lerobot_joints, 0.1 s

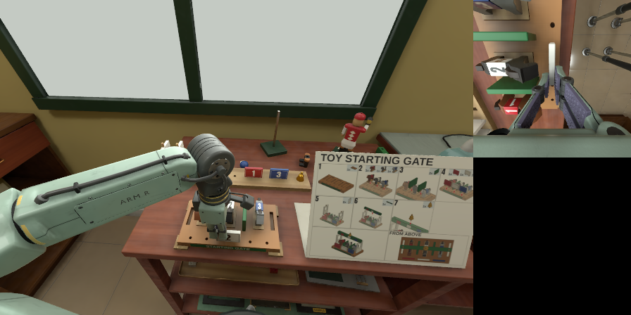R joints -89 105 73 141 -112 -88 -143, 508 74 71, 1 0 -100, -100 0 -1, 8. Torso joints 609. Base. Camera 242 6 530, 78 6 -62, 8 -100 0
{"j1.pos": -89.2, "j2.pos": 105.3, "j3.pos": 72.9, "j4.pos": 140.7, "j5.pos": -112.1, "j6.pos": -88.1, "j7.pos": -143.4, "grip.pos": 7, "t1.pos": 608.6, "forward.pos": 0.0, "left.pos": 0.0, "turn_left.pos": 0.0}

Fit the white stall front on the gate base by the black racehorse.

{"j1.pos": -89.2, "j2.pos": 105.3, "j3.pos": 72.8, "j4.pos": 140.7, "j5.pos": -112.1, "j6.pos": -88.1, "j7.pos": -143.4, "grip.pos": 19, "t1.pos": 608.5, "forward.pos": 0.2, "left.pos": -0.1, "turn_left.pos": 0.0}
